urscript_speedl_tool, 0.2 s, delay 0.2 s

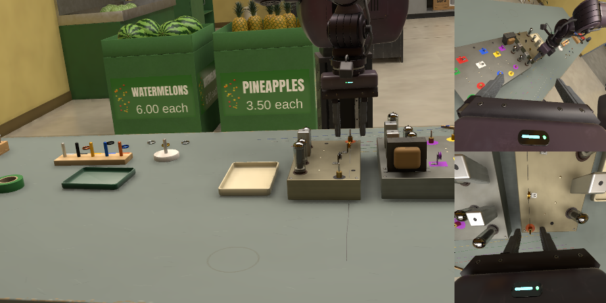R 227 357 1170, 0 100 0, -99 0 16, 39. L 529 156 1187, -79 59 -18, -48 -41 78, 110. Camera 422, -3 31 95, 100 9 0

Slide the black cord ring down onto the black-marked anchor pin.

speedl(in_tool([0.000, 0.000, 0.000, 0.00, 0.00, 0.00]), a=5) # right
rq_move(234) # right
speedl(in_tool([0.000, 0.000, 0.000, 0.00, 0.00, 0.00]), a=5) # left
rq_move(0) # left
